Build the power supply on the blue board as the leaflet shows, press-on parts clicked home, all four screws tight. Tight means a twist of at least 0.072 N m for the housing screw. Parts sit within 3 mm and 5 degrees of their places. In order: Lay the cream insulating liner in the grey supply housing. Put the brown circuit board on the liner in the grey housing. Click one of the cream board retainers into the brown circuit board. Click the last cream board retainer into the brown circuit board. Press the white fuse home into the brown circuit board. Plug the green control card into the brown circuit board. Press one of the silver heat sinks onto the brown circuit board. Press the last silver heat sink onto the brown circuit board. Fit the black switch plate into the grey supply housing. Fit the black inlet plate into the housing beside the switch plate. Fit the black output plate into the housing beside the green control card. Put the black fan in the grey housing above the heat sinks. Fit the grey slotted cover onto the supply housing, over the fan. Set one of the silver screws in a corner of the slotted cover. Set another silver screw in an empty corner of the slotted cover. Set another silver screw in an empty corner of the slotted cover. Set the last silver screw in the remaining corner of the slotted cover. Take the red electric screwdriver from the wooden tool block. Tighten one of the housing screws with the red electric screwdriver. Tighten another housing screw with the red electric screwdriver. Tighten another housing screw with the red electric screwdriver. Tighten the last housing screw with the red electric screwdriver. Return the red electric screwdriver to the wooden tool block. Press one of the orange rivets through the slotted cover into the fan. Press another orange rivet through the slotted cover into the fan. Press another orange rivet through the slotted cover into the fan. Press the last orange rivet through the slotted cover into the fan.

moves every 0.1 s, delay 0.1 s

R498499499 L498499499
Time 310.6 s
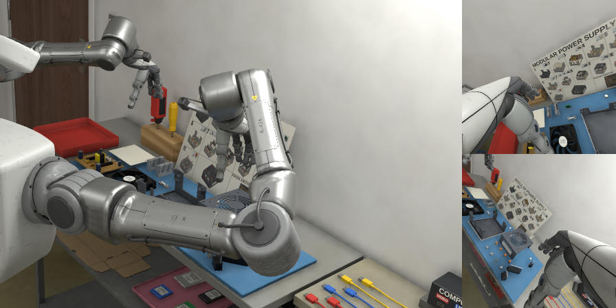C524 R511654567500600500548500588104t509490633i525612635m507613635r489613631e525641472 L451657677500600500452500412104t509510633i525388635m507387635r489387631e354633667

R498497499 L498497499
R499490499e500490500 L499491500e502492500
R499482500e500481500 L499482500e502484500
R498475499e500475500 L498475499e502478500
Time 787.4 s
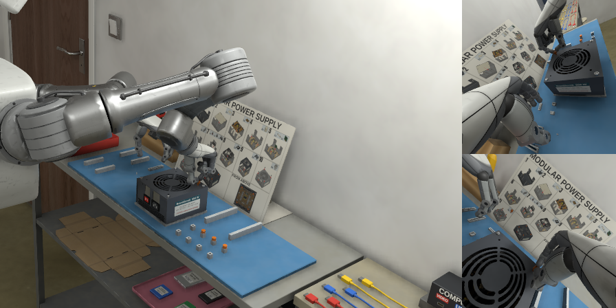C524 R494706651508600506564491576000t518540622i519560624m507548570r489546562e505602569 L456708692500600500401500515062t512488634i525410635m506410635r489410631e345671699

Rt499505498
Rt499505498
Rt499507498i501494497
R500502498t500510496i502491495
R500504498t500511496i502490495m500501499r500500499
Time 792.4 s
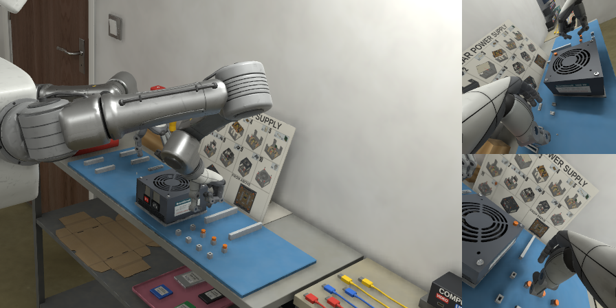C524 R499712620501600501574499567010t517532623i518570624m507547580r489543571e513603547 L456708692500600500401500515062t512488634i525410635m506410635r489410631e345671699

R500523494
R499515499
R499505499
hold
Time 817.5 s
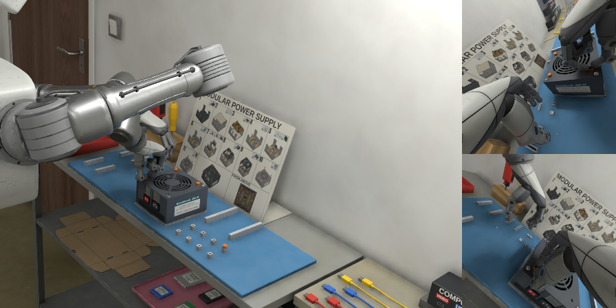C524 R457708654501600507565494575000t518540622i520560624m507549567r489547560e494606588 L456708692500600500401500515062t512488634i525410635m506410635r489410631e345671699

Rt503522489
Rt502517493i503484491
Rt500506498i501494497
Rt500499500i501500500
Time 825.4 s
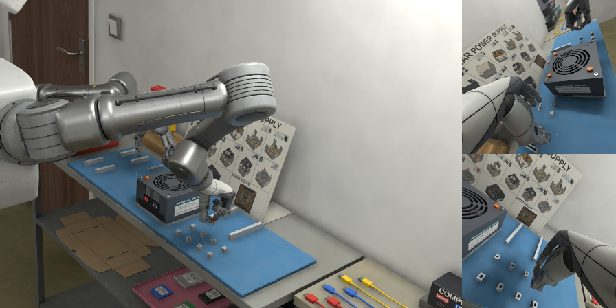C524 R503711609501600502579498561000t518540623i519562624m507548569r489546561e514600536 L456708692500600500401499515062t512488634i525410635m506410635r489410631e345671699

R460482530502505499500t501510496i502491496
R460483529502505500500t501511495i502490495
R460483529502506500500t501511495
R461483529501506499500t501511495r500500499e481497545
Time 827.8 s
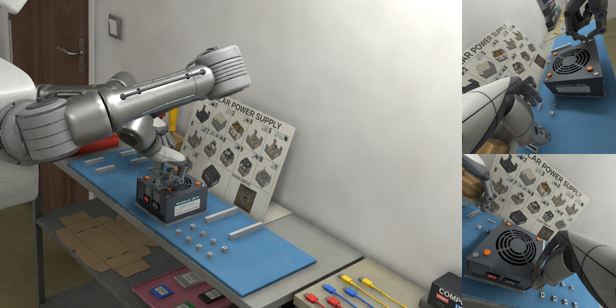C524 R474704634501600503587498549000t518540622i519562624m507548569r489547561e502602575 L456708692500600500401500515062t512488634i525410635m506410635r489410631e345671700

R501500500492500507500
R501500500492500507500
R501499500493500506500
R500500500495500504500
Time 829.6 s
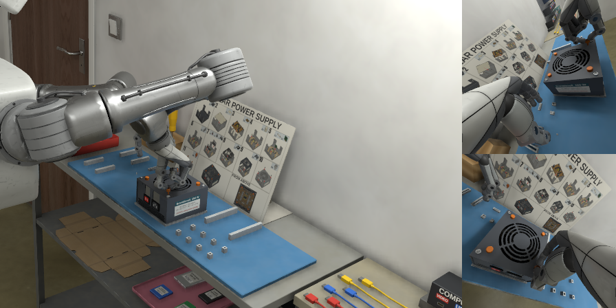C524 R473706634488599488586516548000t518540622i519562624m507548569r489546562e503603573 L456708692500600500401500515062t512488634i525410635m506410635r489410631e345671700

hold
hold
hold
R499501498
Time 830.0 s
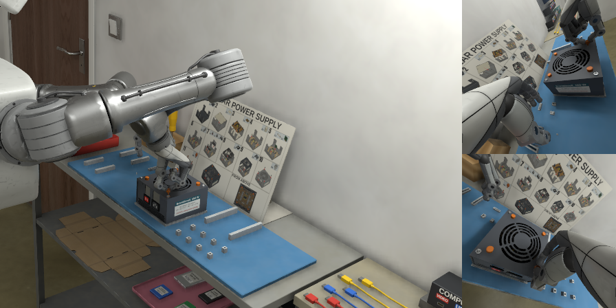C524 R473706634488599488586516548000t518540622i519562623m507548569r489546562e503603573 L456708692500600500401500515062t512488634i525410635m506410635r489410631e345671700

hold
hold
R500500499
hold
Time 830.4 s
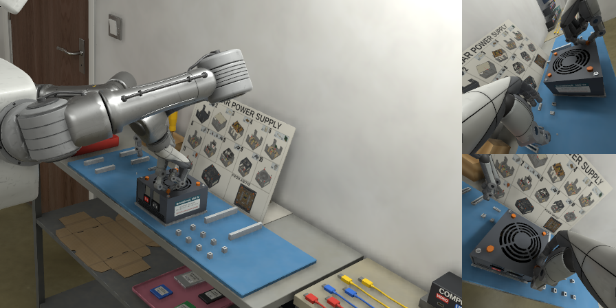C524 R473707634488599488586516548000t518540622i519562623m507548569r489546562e503603573 L456708692500600500401500515062t512488634i525410635m506410635r489410631e345671700

hold
Rt500504498i500497499
Rt500501500i500499500
Rt500499500i500501500
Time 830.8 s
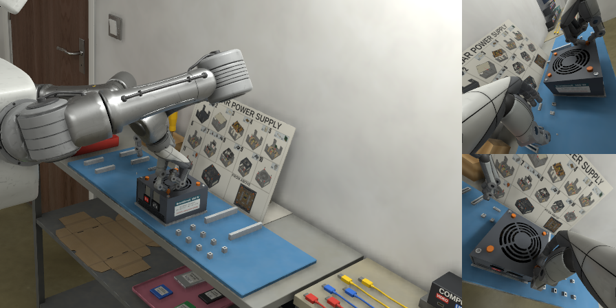C524 R473707634488599488586516548000t518540622i519562624m507548569r489546562e503604573 L456708692500600500401500515062t512488634i525410635m506410635r489410631e345671700

hold
Rt500499500i500501500
Rt500498500i500502500
Rt499496500i499504500m500499503r500499502
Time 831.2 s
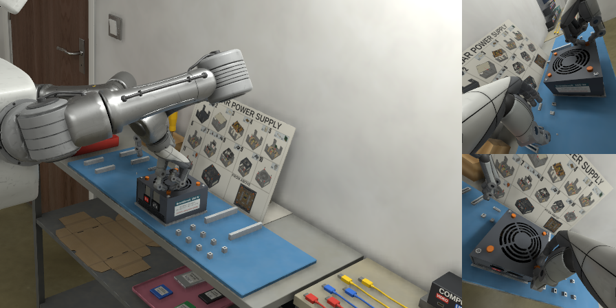C524 R473707634488599488586516548000t518539622i519563624m507548569r489546562e503604573 L456708692500600500401500515062t512488634i525410635m506410635r489410631e345671700

Rt499494500i499506500m500499506r500499505
Ri499504500m500500506r500498507
Rm500500506r500499506
Rm500500502r500499504
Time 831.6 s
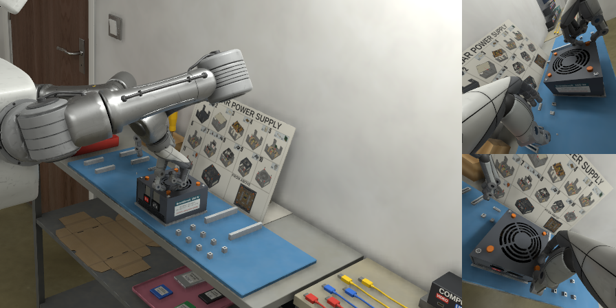C524 R473707634488599488586516548008t517534622i518569624m507548575r489544568e503604573 L456708692500600500401500515062t512488634i525410635m506410635r489410631e345671700

Rm500500502
R500499498501500500500m500500502r500500502
R499499498504500497500r500500501
R499498497507500494500m500500502
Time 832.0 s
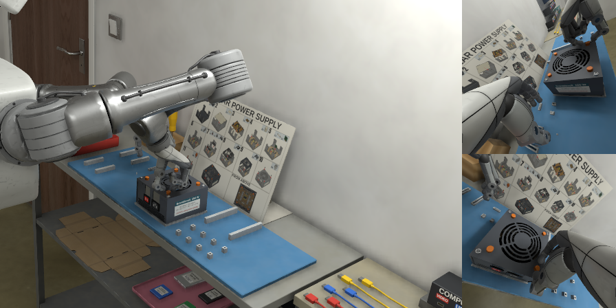C524 R473707634489599489587515548009t517533622i518569624m507547578r489543571e503603573 L456708692500600500401500515062t512488634i525410635m506410635r489410631e345671700

R500498496508500492500m500500502
R500498496508501492500
hold
R499499499502500498500
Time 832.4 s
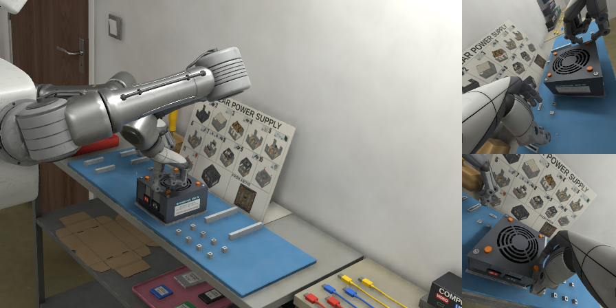C524 R473707634499600499588501548009t517533622i518569624m507547580r489543571e502603575 L456708692500600500401500515062t512488634i525410635m506410635r489410631e345671700

hold
hold
R501497498t500502500i500498500
R501496498t501505500i501495500
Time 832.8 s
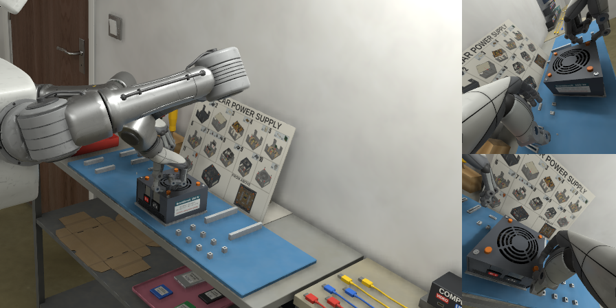C524 R473706634500600500588500548009t517533622i518569624m507547580r489543571e502603576 L456708692500600500401500515062t512488634i525410635m506410635r489410631e345671700

Rt501505500
Rt501505500i501495500
R500499499t501505500i500495500
Rt501505500i500495500
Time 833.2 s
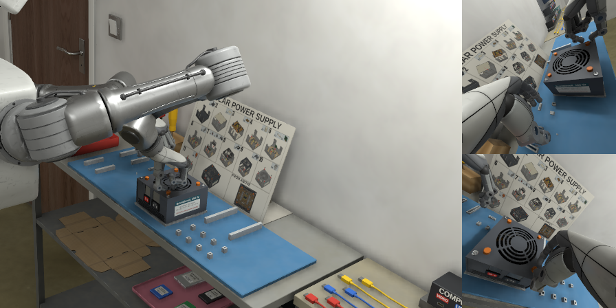C524 R474706634500600500588500548001t518539623i519564624m507547580r489543571e502602575 L456708692500600500401500515062t512488634i525410635m506410635r489410631e345671700

Rt501505500i500495500
R500499498t501505500i501495500
Rt500502499i500498499
Rt501509496i502491495m500500498r500500498
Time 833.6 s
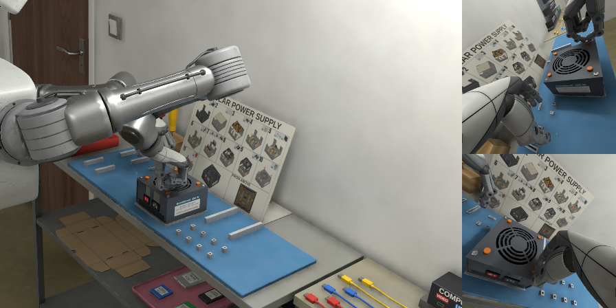C524 R474706634500600500588500548000t519544623i519558624m507547580r489543571e502602575 L456708692500600500401500515062t512488634i525410635m506410635r489410631e345671700

Rt502517492i503484490m500500496r500500497
Rt502519492i504482490r500500497
Rt502511495i502489494m500500497r500500497
R500501499t501504498i501495497m500500497r500500497
R500504499t500500499i500499499m500500497r500500497
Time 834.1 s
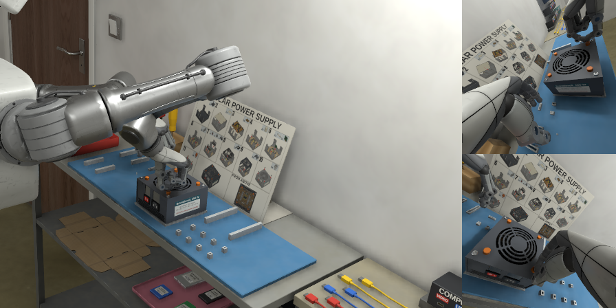C524 R474706634500600500588500548000t519547622i520557623m507547576r489543568e502602575 L456708692500600500401500515062t512488634i525410635m506410635r489410631e345671700

R500505498t500499500i498500499m500500497r500501497
R500505498m500500497
R499505498m500500499r500501499
R499506498t501505498i501496498m500500501r500500501
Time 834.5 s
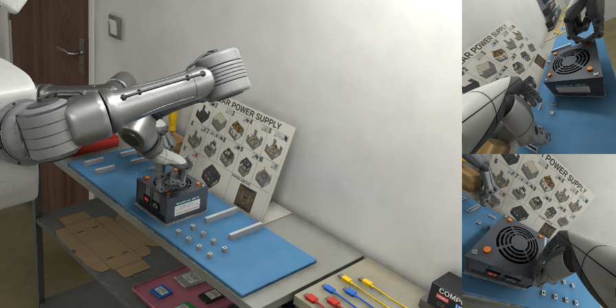C524 R474707634500600500588500548000t519544622i520557622m507547572r489544564e502604575 L456708692500600500401500515062t512488634i525410635m506410635r489410631e345671700

R500508498t503513495i502488494
R500509498t504521491i504481489m500501499r500501499
Rm500501497r500501498
R500508498t504520491m500500497r500501497
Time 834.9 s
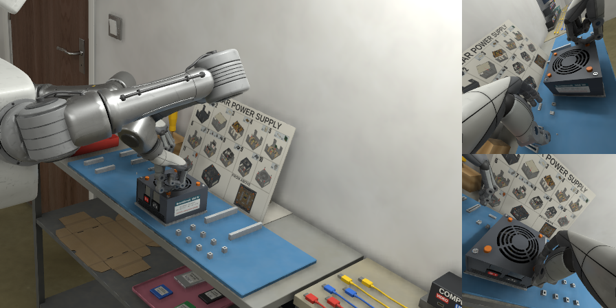C524 R474708634500600501588500548000t519545620i521556621m507547573r489545564e502604576 L456708692500600500401500515062t512488634i525410635m506410635r489410631e345671699

Rm500500497
Rt499498502i499502503m499499510r500498509
Rt500499502i500500503
R500503498
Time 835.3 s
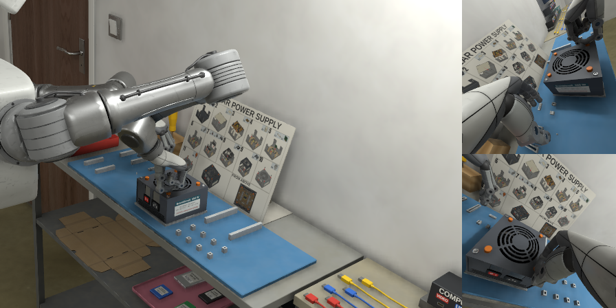C524 R474708634500600501588500548000t519546620i520556620m507547571r489545564e502605576 L456708692500600500401500515062t512488634i525410635m506410635r489410631e345671699

R500498497t500500502m500501503
R500493497
R500487497t500503499i500498499
R500479498t501512495i502488494m500500497r500500497
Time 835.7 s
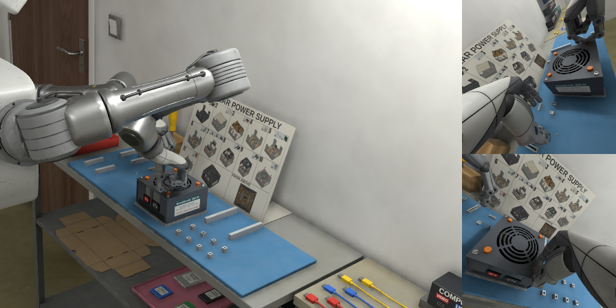C524 R474707634500600500588500548000t518543622i520557624m507547580r489543571e502603575 L456708692500600500401500515062t512488634i525410635m506410635r489410631e345671700

R499476498t502520490i503481488
R499484498t502521490i503480487m500500496r500500497
Rt502521490m500500497r500500497
R500499499t502520490m500500497r500500497
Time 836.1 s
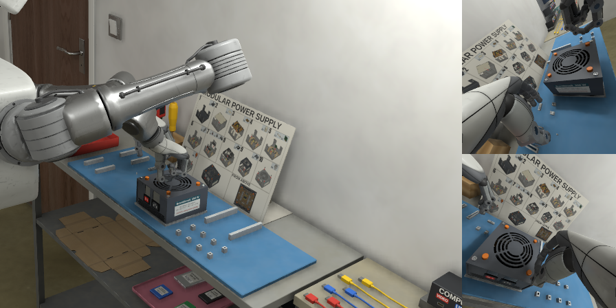C524 R474699633500600500588500548000t519545621i521555623m507547577r489543569e502598573 L456708692500600500401500515062t512488634i525410635m506410635r489410631e345671700

Rt502520490m500500497r500500497
R500501499t503515493i503486491m500500497r500501497e499499502
R500508499t502508496i502492495m500500497r500501497
R500516499t501502499i501498498m500500497r500501497
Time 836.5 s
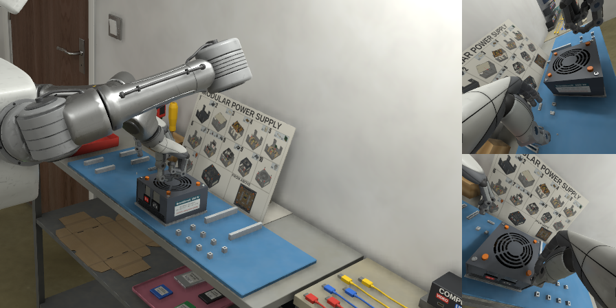C524 R474699634500600500588500548000t519545621i520555623m507547573r489544565e502597573 L456708692500600500401500515062t512488634i525410635m506410635r489410631e345671700

R500519498t500499500i500501500m500500497r500501497
R500517498t500499500m500501498r500501499
R500512499m500501501r500501501
R499507499m500500502r500500503
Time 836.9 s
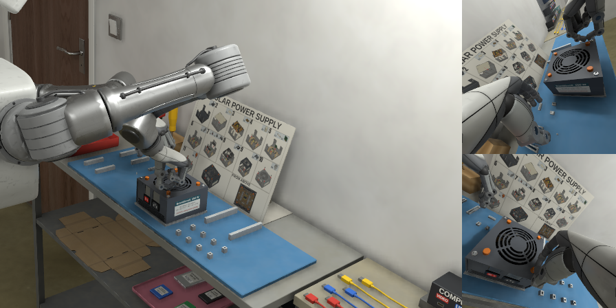C524 R474706634500600500588500548000t519543622i520557623m507548569r489545561e502602575 L456708692500600500401500515062t512488634i525410635m506410635r489410631e345671699

R499505498m500499503
R499507498t501505498i501496498m500499503r500499502
R500509498t503513495i502488494m500500502
R500510498t504520491i503482489m500501499r500500499
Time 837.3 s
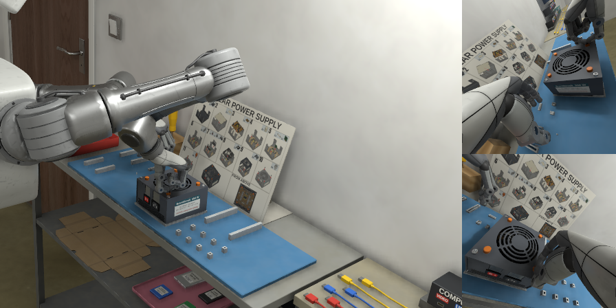C524 R474708634500600500588500548000t519543621i521556622m507547572r489545564e502604576 L456708692500600500401500515062t512488634i525410635m506410635r489410631e345671699

R500512498t504520492m500500497r500501498
R500513498i504483491m500500497r500501497
Rm500500497
Rm500501498r500501498
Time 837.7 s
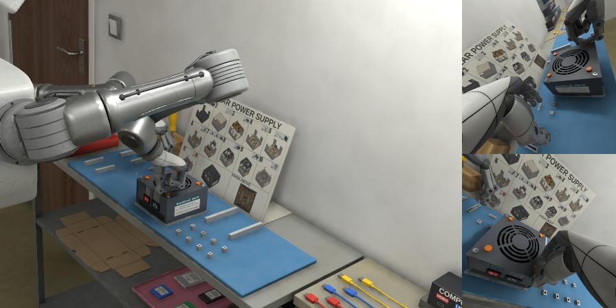C524 R474708634500600501588499548000t519544619i520554619m507547571r489546563e502605576 L455707692500600500401500515062t512488634i525410635m506410635r489410631e345671699

Rt502521493i503483492m500501498
Rt502522493
R500512498t502522493
R500507498t502522493
R500502498t502521493
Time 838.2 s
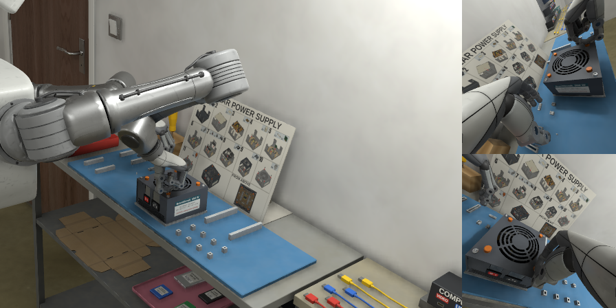C524 R474708634500600501588499548000t519544619i521553620m507548568r489547561e502605576 L455708692500600500401500515062t512488634i525410635m506410635r489410631e345671699

R500496498t502521492i503483490
R500489498t502521491
R500479498t502521490
R499472498t502521490
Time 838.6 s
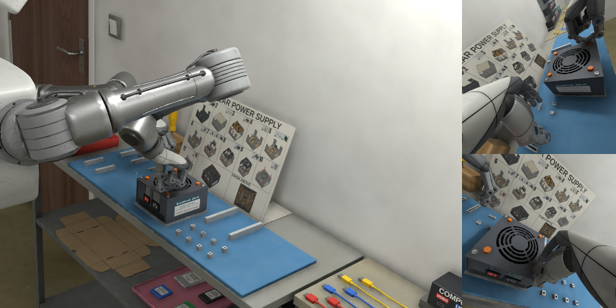C524 R474706634500600500588500548000t519545622i520554622m507548568r489547561e502603575 L456708692500600500401500515062t512488634i525410635m506410635r489410631e345671700

R499480498t502521490
R499492498t502521490
Rt502521490
R500499499t502521490 L500499499t500497500i500501500m500501500r500501500
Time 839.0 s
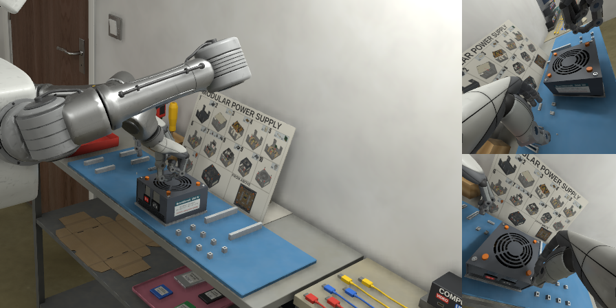C524 R474699633500600500588500548000t519545622i520554622m507548568r489547561e502597573 L456707692500600500401500515062t512488634i525410635m506410635r489410631e345671700

R501489498t503514493i502488492m500500501r500499501 L499489498t501494500i500504500m500504500r500504500
R502474496t499495499i499507499m500498504r500498505 L498476498500499500500t501494500i500505500m500505500r500505500
R511470487t497480500i498520501m500497509r500498508 L493470497500495500500t501495500i500505500m500505500r500505500
R523477476500501500500t496478501i497525502m500498509r500500507 L486472495500491500500t501496500i500505500m500505500r500505500
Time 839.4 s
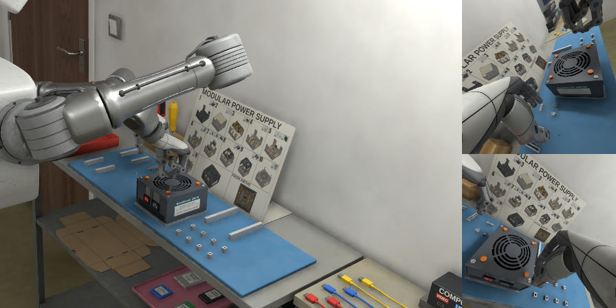C524 R474694633500600500588500548000t519544621i521555622m507548569r489545562e502594570 L455703692500600500401500515054t513483634i525414635m506413636r489413631e345669700

R533485468500502500500t496479501i497522502m500500507r500499506 L479477494500487500500t500496500i500503500m500502500
R538488464500502500500i498511500m500502504 L476480495500484500500t500501500i499500500r500501500
R539489463500502500500t499495500 L474483495500483500500t500499500i500501500m500501500r500501500
R539489463t500499500e510492443 L474482495500483501500t500492498i500505499m500504499
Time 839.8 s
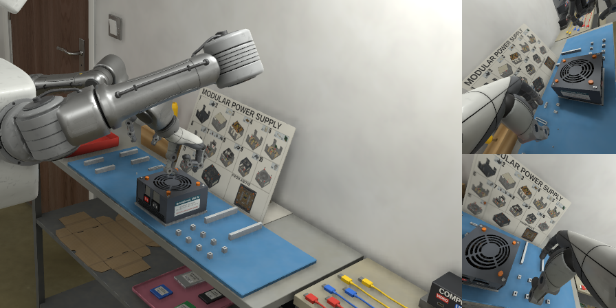C524 R486686621500600500588500547028t515520622i517582624m507546579r489544571e507588552 L448693691500600500400500497046t514479634i525418635m506417635r489418631e338666702

R538489463500502500500i500499500e506492443 L473483494500483501500t500499500i500501500m500502500
R538488464499502500500 L474482495500483501500
R527492473 L474483495500483501500
R512496488500501500500t500501500 L474483495500483501500
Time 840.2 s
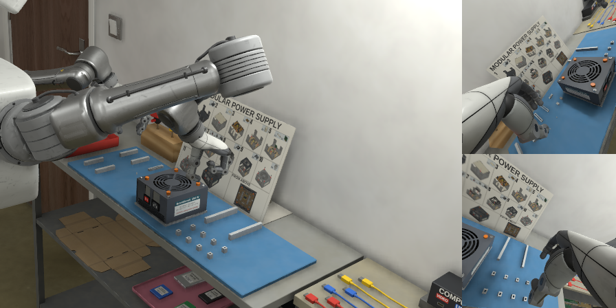C524 R502682606500600500590500545029t515519622i517582623m507547580r489543571e509585527 L437686690500600500404500472042t514478634i525419635m506419635r489418631e330665702

L481488497500487501500
R499500501 L491495499
R499500500
hold
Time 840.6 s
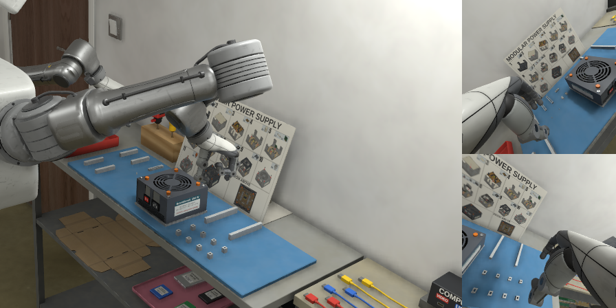C524 R505681603500600500590500544028t515520622i517582623m507547580r489543571e509585522 L429681689500600500410500456044t514479634i524419635m506419635r489418631e327663702

hold
hold
hold
hold
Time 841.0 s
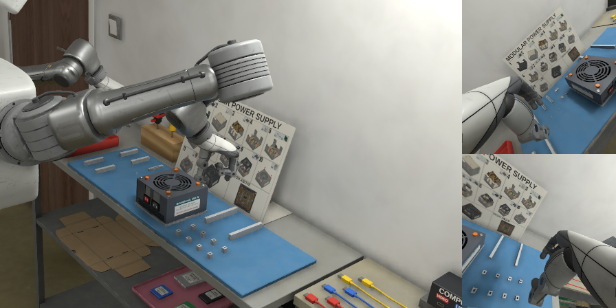C524 R505681603500600500590500544028t515520622i517582623m507547580r489543571e509585522 L429681688499600500410500456044t514479634i524419635m506419635r489418631e327662702

hold
R499500500 L499499499
hold
hold
R499499499
